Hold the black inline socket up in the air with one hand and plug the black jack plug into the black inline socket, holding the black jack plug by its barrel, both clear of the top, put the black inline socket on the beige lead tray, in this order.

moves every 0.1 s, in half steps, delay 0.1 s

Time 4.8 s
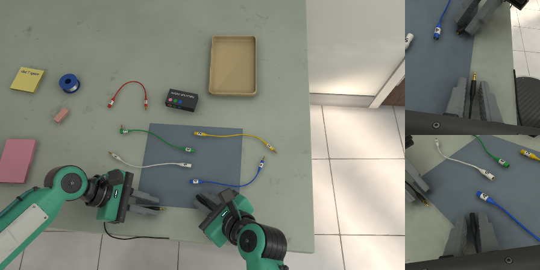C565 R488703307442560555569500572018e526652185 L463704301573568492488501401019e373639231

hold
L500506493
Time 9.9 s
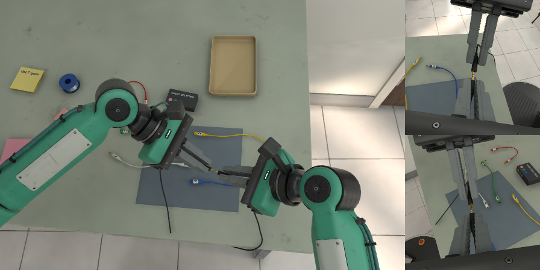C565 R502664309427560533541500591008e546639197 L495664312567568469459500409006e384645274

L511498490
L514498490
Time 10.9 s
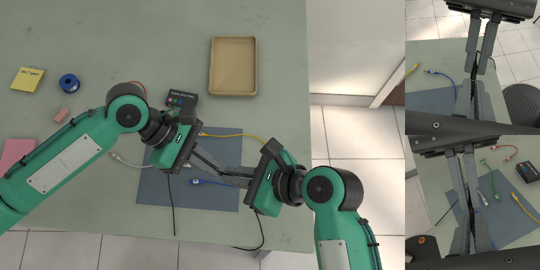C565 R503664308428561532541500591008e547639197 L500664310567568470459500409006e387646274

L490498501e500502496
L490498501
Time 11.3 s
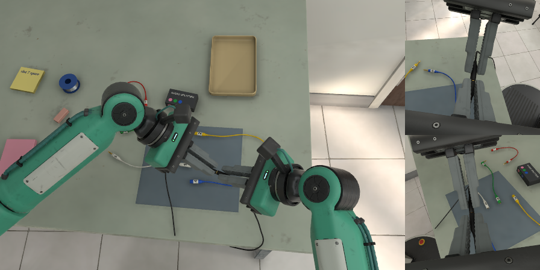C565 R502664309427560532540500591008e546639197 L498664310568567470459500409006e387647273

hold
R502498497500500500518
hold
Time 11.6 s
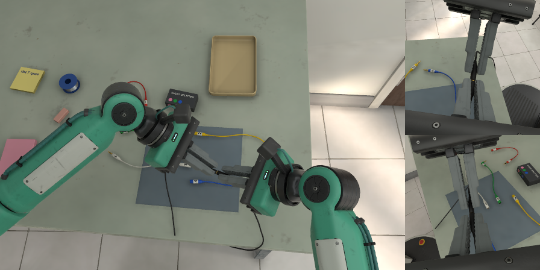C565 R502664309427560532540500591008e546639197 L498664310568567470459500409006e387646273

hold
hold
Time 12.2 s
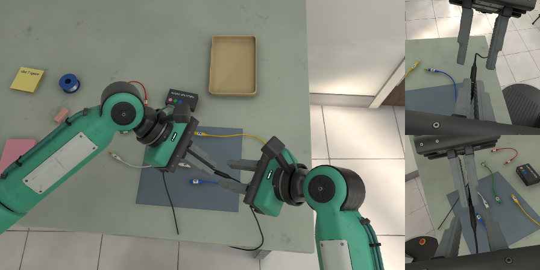C565 R504661308427560532540500591033e547638197 L498664310567567470459500409006e386646273

R552438474502500501511 L507452533502480501500
R557442470e545482482 L511438557502472501500
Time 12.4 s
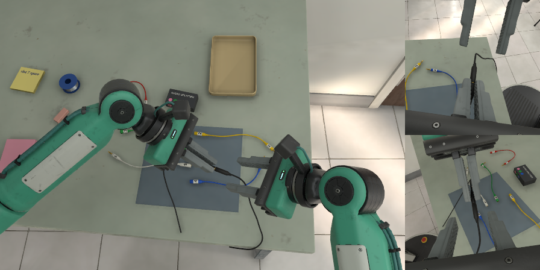C565 R509655306427560532541500591044e551637195 L498661312568567472462500407006e387646274

R553452473500500500505 L513438575501468498500
R543466478 L516446586501468498500
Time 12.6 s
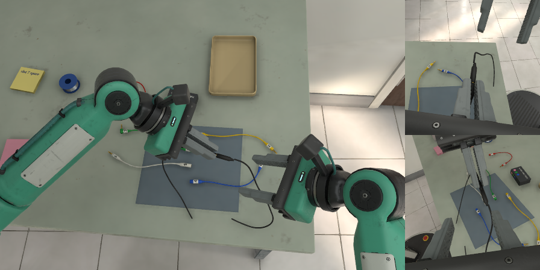C565 R515649303427560533541500591055e556636193 L499655318570568479472500404007e389647277

R526480486 L515460595500468500500
R512490493 L513472601502468501500
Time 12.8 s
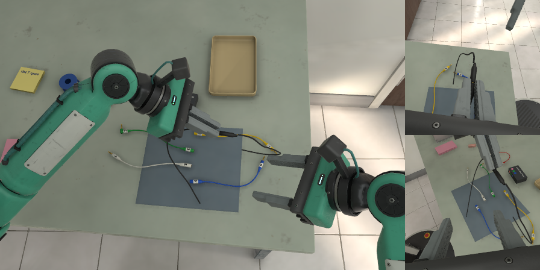C565 R519646301427560533541500591060e559634191 L500650325572567486481500402007e392647281

L513486601503468499500
L513498601501468498500
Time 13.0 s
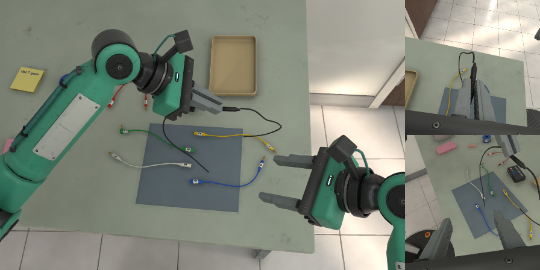C565 R521644300427560533541500591060e560634191 L502646339573568496495500400007e397647286

L514510600500466500500
L513522599502466501500
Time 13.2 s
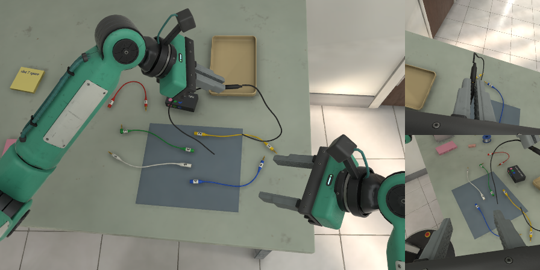C565 R521644300427560533541500591060e560634191 L504646350574567505507500400007e401647289

L511536593503468499500
L510548587503468499500
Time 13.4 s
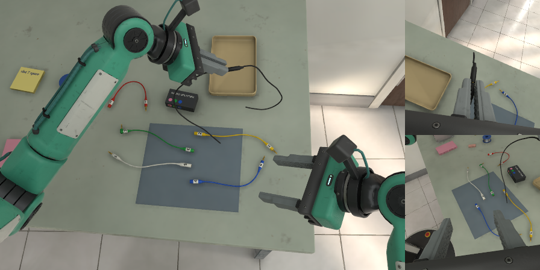C565 R521644300427560533541500591060e560634191 L506648362572568514520499402007e406648292

L509560582502468501500
L507568574502468501500
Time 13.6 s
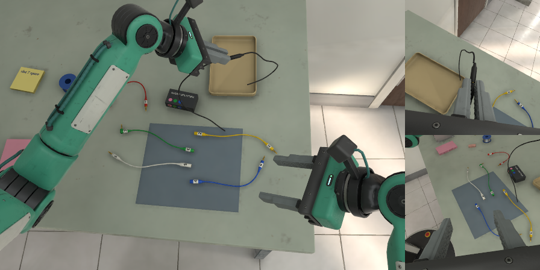C565 R521644300427560533541500591060e560634191 L507653372570567523531500405007e411649292

L504576564502468501500
L501584558502468501500
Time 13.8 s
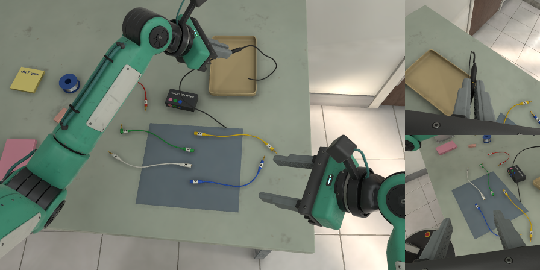C565 R521644300427560533541500591060e560634191 L508660381567568531542500409007e416650292

L499588549502468501500e570520469
L498594539502468501500e593524455
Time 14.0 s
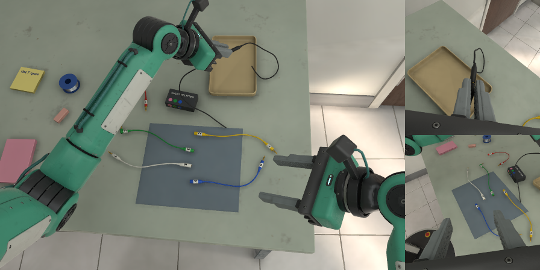C565 R521644300427560533541500591060e560634191 L508669387563568538552499415007e421651291

L500594529502472501500e589518458
L500590519502480501500
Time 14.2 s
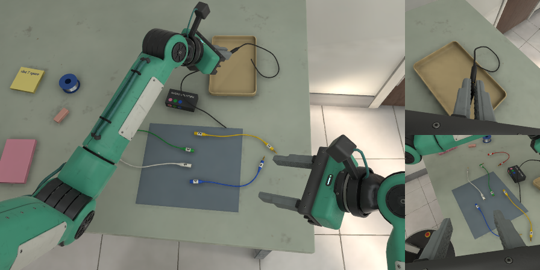C565 R521644300427560533541500591060e560634191 L508677392559568544560499420007e430654286

L498580511502488501500
L497568505
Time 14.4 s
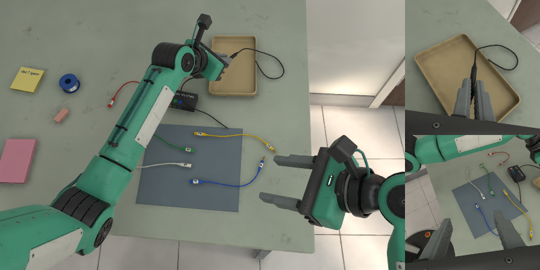C565 R522644300427560533541500591060e560634191 L509689395554568550568500427007e437655284

L498554499
L499536497
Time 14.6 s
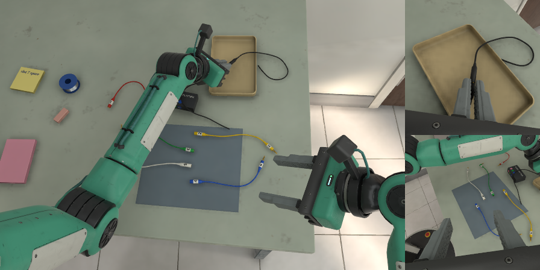C565 R521644300427560533541500591060e560634191 L509697397553568551570500428007e439655284

L499522497
L499508497
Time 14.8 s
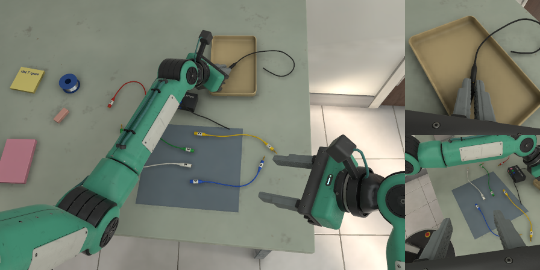C565 R521644300427560533541500591060e560634191 L509702397553567551570500428007e439655284

L499506497499500502500
hold
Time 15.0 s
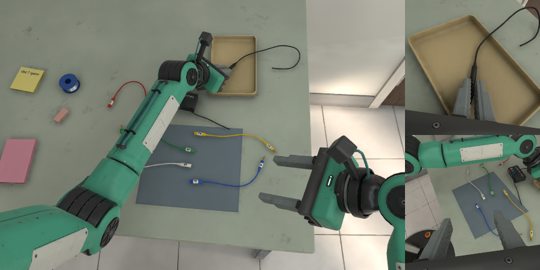C565 R521644300427560533541500591060e560634191 L509702397553567552570500428007e439655284

hold
hold
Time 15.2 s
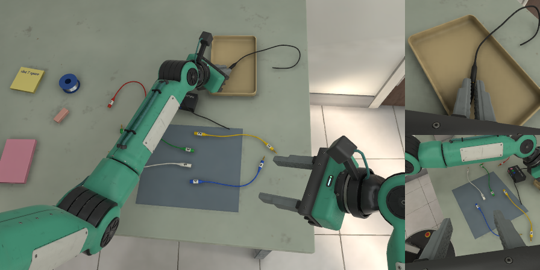C565 R521644300427560533541500591060e560634191 L509702397553567552570500428007e439655284

L499508494499500502519
hold
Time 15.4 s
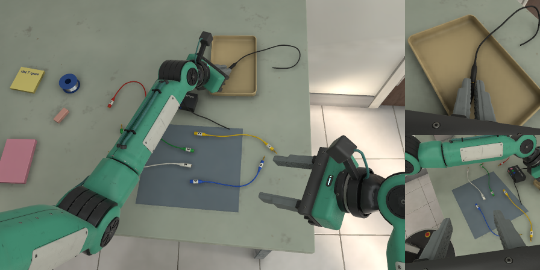C565 R521644300427560533541500591060e560634191 L509702397553567552570500428007e439655284

L499502497
hold
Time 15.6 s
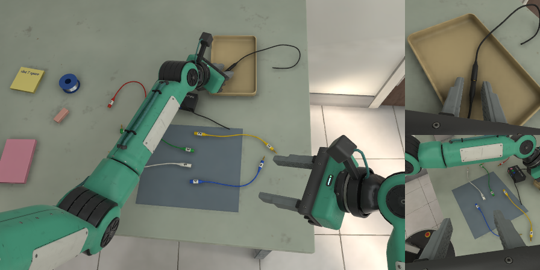C565 R521644300427560533541500591060e560634191 L509702397553567552570500428026e439655284

L499494494499500502508
L495472490e491502496
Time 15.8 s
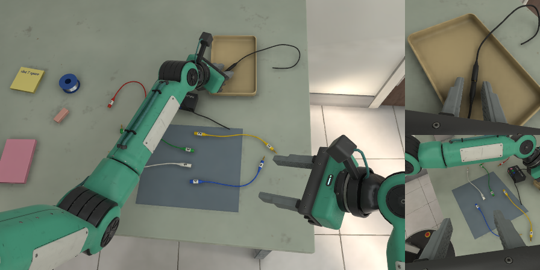C565 R521644300427560533541500591060e560634191 L509702397553567552570500428034e439655284

L488446485500500500511
L479428477
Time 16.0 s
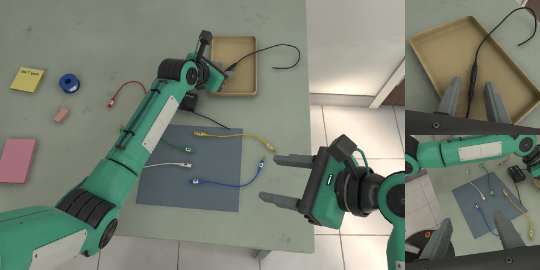C565 R521644300427560533541500591060e560634191 L508699396552568551570500428043e438655283

L473424471500500500510e492508471
L468424468e507510464
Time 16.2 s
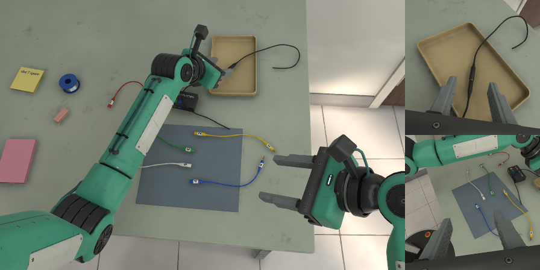C565 R521644300427560533541500591060e560634191 L505691393553568551570500428054e436656281

L468436465500500500505e516510460
L473450471e507508471
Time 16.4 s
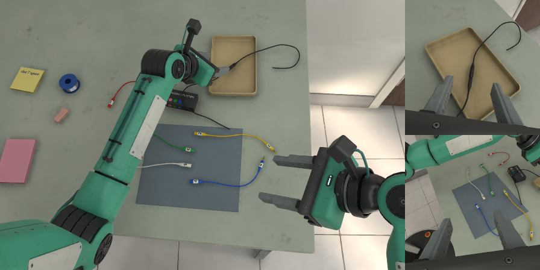C565 R521644300427560533541500591060e560634191 L502683390552568552570500428060e436657276

L481468478
L489484488
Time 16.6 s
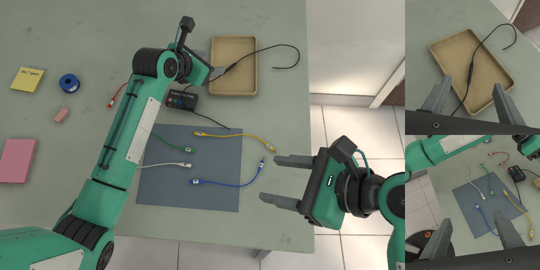C565 R521644300427560533541500591060e560634191 L499679387552568552570500429060e437658273

hold
hold
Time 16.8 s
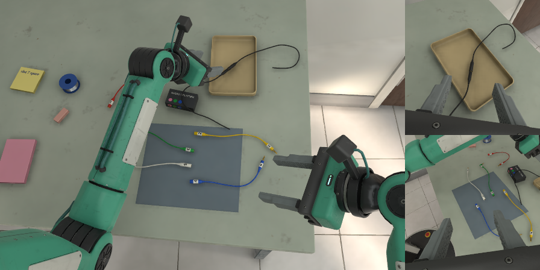C565 R521644300427560533541500591060e560634191 L498678386552568551570500429060e436658272

L501498498
hold
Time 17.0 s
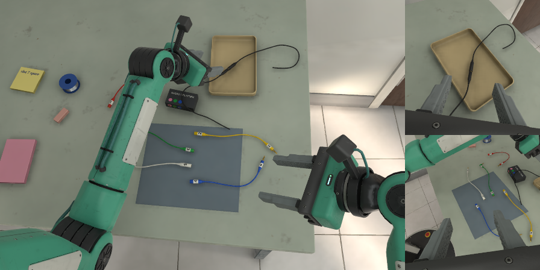C565 R521644300427560533541500591060e560634191 L498678386552568551570500429060e436658272

hold
hold
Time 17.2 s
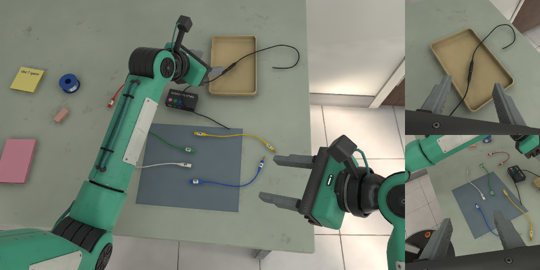C565 R521644300427560533541500591060e560634191 L498678386552568551570500429060e436658272

hold
hold
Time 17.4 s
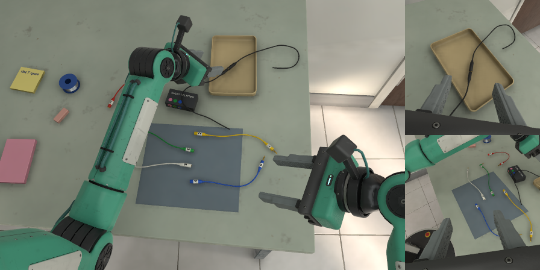C565 R521644300427560533541500591060e560634191 L498678386552568551570500429060e436658272

hold
hold
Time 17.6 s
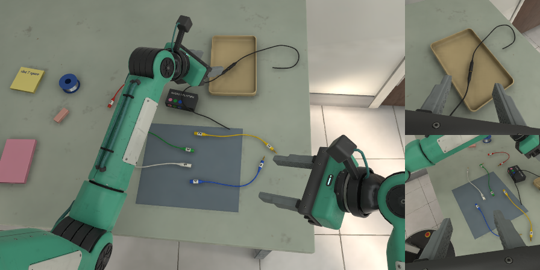C565 R521644300427560533541500591060e560634191 L498678386552568551570500429060e436658272

hold
hold
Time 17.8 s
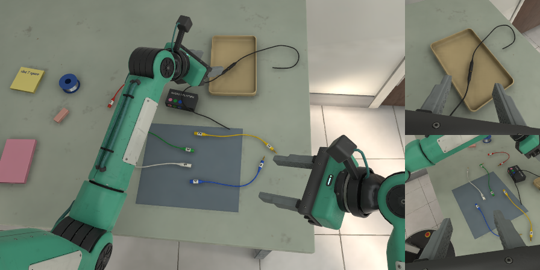C565 R521644300427560533541500591060e560634191 L498678386552568551570500429060e436658272

hold
hold
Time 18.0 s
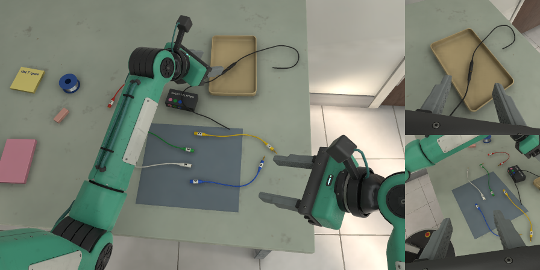C565 R521644300427560533541500591060e560634191 L498678386552568551570500429060e436658272

hold
hold
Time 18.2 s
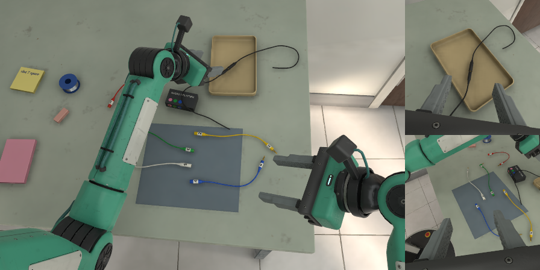C565 R521644300427560533541500591060e560634191 L498678386552568551570500429060e436658272

hold
hold
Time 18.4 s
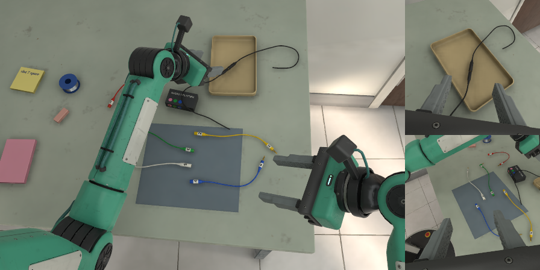C565 R521644300427560533541500591060e560634191 L498678386552568551570500429060e436658272

hold
hold
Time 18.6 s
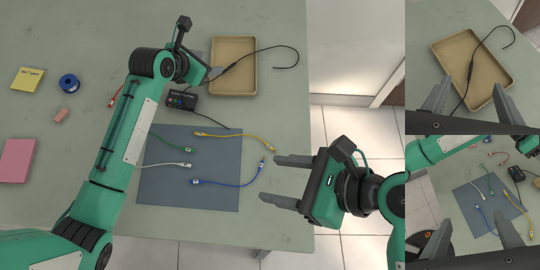C565 R521644300427560533541500591060e560634191 L498678386552568551570500429060e436658272

hold
hold
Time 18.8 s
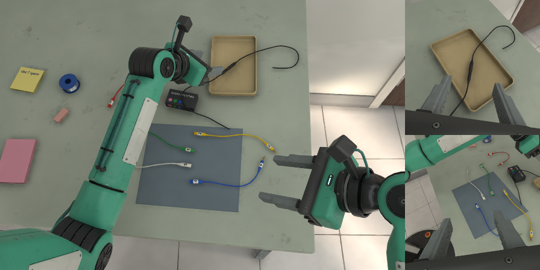C565 R521644300427560533541500591060e560634191 L498678386552568551570500429060e436658272

hold
hold
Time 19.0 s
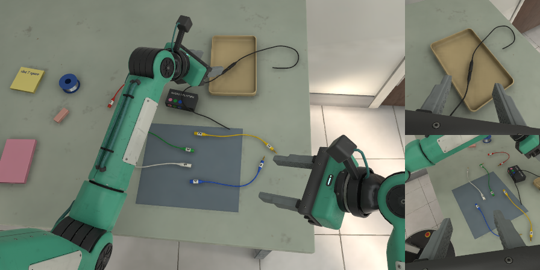C565 R521644300427560533541500591060e560634191 L498678386552568551570500429060e436658272

hold
hold
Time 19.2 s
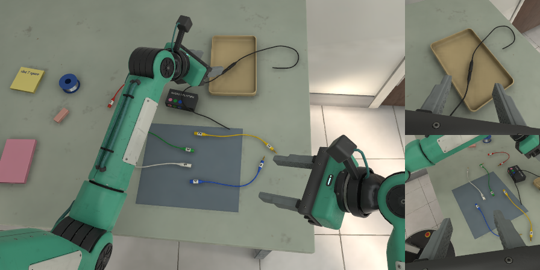C565 R521644300427560533541500591060e560634191 L498678386552568551570500429060e436658272

hold
hold
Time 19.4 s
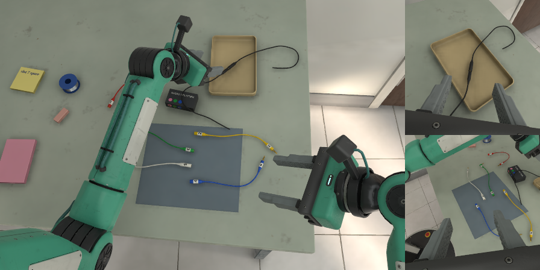C565 R521644300427560533541500591060e560634191 L498678386552568551570500429060e436658272

hold
L509512508500502500492
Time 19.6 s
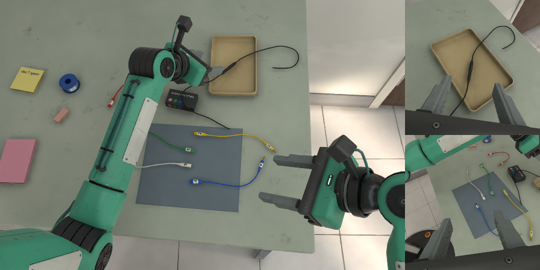C565 R521644300427560533541500591060e560634191 L498678386552568551570500429060e436658272

L520528520500502500480
L526540526
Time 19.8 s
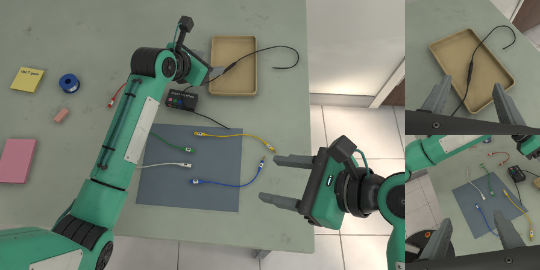C565 R521644300427560533541500591060e560634191 L500680388553568551569500428050e437658273

L526548526501502498486
L524550522
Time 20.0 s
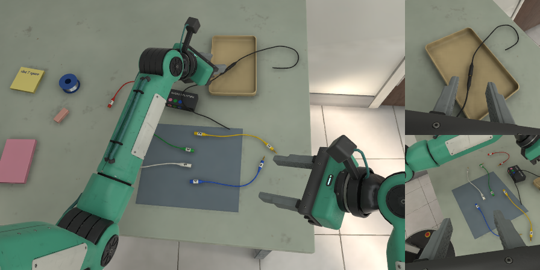C565 R521644300427560533541500591060e560634191 L503685391553568551569500428030e439657275

L519550519502502501496
L513546513
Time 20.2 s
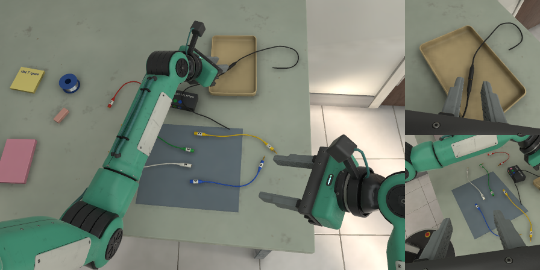C565 R521644300427560533541500591060e560634191 L506691394554567550568500427022e441657278

L509540508
L507530504
